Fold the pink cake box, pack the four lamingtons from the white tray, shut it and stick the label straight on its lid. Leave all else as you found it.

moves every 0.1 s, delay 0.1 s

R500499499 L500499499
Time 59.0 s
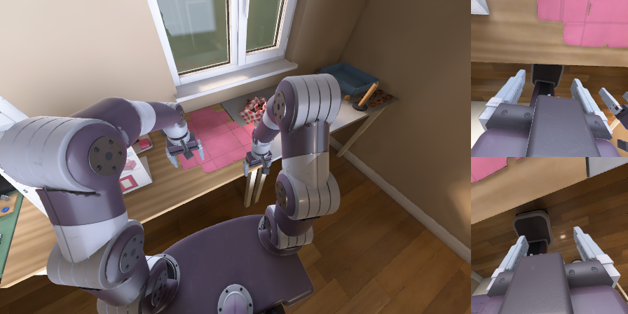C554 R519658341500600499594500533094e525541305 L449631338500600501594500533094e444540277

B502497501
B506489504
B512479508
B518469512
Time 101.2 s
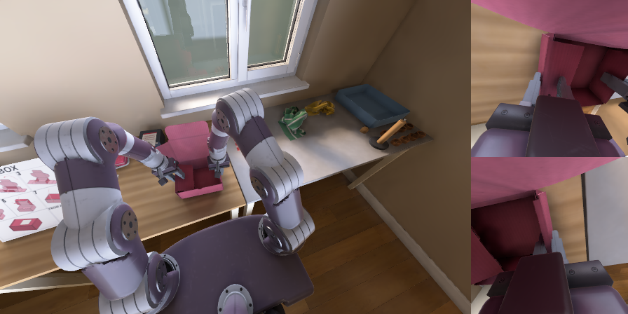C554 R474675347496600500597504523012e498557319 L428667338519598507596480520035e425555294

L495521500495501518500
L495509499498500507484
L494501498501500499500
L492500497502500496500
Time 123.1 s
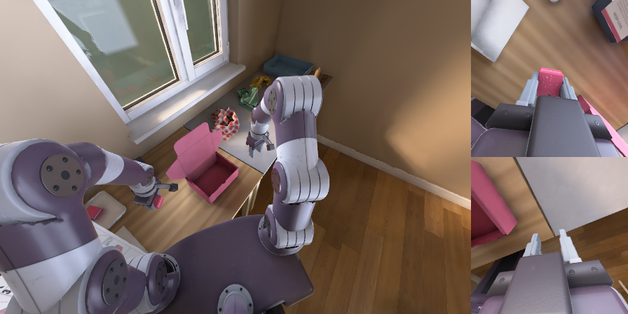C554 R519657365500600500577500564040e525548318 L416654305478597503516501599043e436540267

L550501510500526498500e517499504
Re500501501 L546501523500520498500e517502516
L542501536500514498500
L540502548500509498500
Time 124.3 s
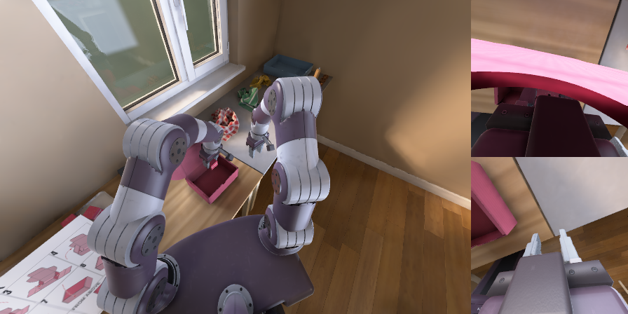C554 R519657364500600500577500564040e524549317 L465657354483598512564502577043e458558295

hold
hold
hold
hold
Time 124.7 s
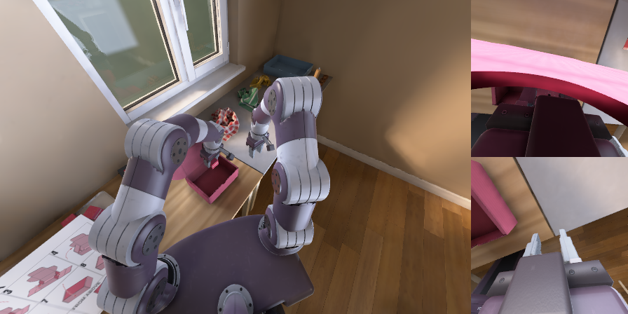C554 R519657365500600500577500564040e525549318 L466657355484598513564500577043e459558296

hold
L499498499
hold
hold
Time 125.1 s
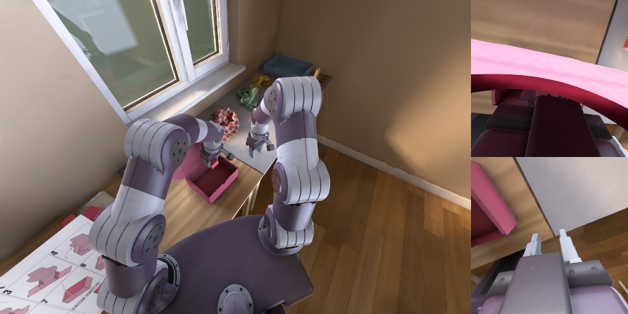C554 R519657365500600500577500564040e525549318 L466657355484598513564500577043e458558296

hold
L502518503
L504537506
L503546504
L501545500
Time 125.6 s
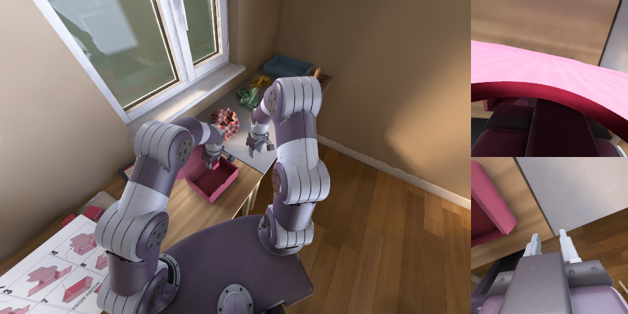C554 R519657365500600500577500564040e525549318 L467665357484598513564501577043e460563300

L499534498501500500500
L499521498501500500517
L500509498
hold
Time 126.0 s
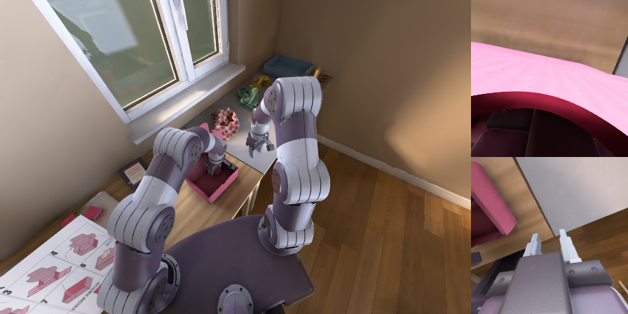C554 R519657365500600500577500564040e525549317 L467680357484598513564501577058e462572305

hold
hold
hold
L499471499
L498444496500500500503
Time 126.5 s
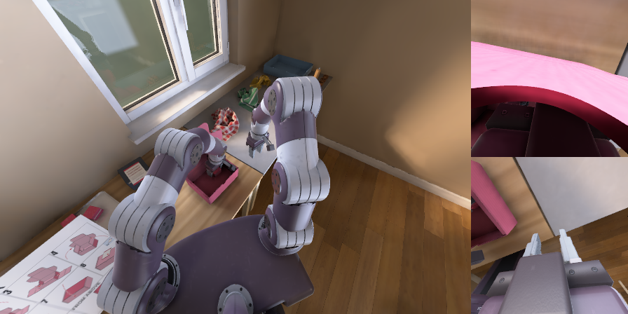C554 R519657365500600500577500564040e525549317 L467680356484598513564501577060e462573305

L492443485
L484459472500499500500
L474475458
L467488446499499500505
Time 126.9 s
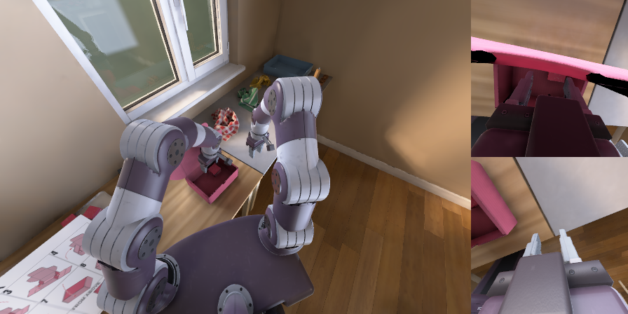C554 R519657365500600500577500564040e525549318 L463658349484598514564499577063e458557294

L464495439499498500500
L464496438
L463496439499498501500
L460497442498498501500
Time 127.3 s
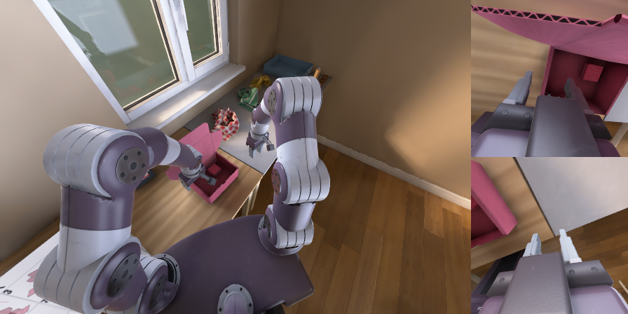C554 R519657365500600500577500564040e525549318 L448656324484598514562498578068e449545278

L453498456498497501500
L445498473499495500500
L437498487499494500500
L433498496499494501500
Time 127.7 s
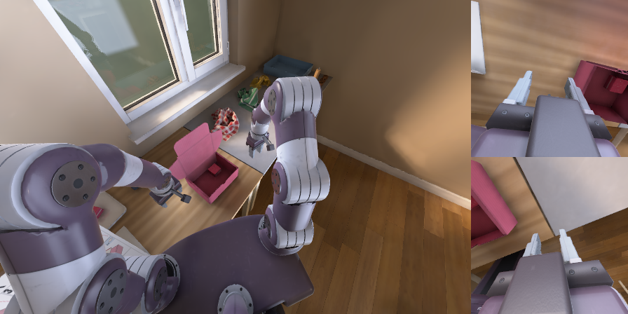C554 R519657365500600500577500564040e525549318 L426655309484598513558498581068e440540267

L430498498499494502500
L429498498499493502500
L429499495500492502500
L430501491500491502500
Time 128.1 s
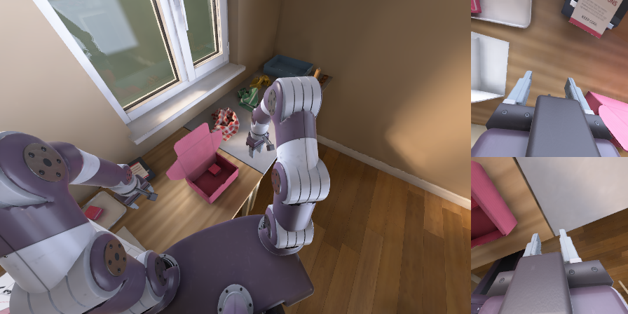C554 R519657365500600500577500564040e525549318 L397655309483598511550499586068e427540269

L430502489500490502500
L430503489500490501500
L430503488499490501500
L430503488499490502500
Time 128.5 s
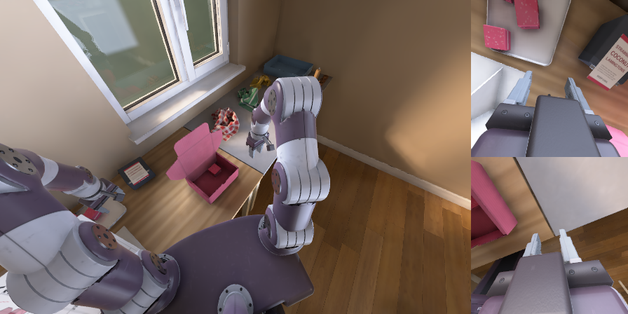C554 R519657365500600500577500564040e525549318 L367657305482598508538499593068e411545271

L430504488500490502500
L435504489500490502500
L460502492
L486500496
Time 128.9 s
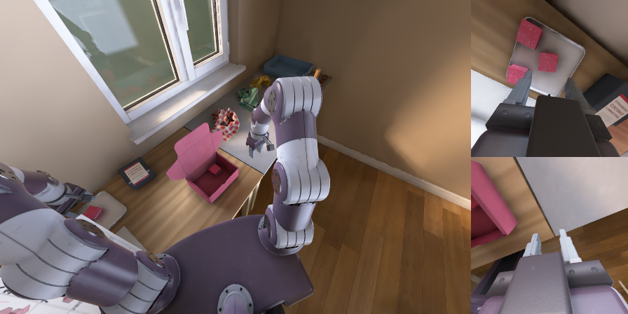C554 R519657365500600500577500564040e526549318 L339659300481598505525500597068e395554271

hold
hold
hold
hold
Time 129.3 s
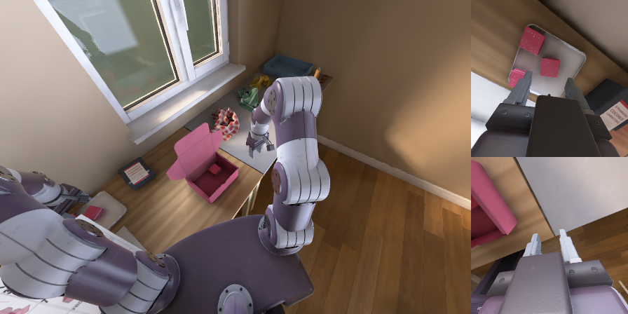C554 R519657365500600500577500564040e525549318 L338659300480598505524500597068e393556271

hold
hold
L502498500
hold
hold
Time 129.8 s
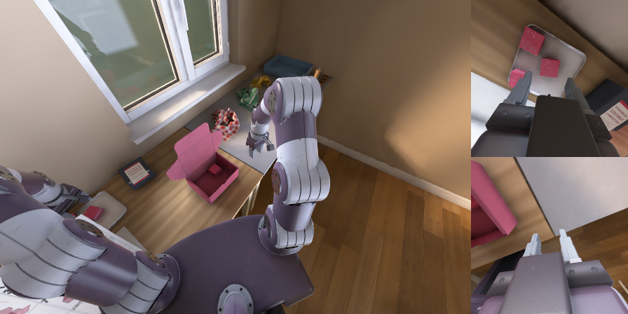C554 R519657365500600500577500564040e525549318 L338659300480598505524500597068e393556271

hold
L495518501500497500500
L490537503500494500500
L492546502500495500500
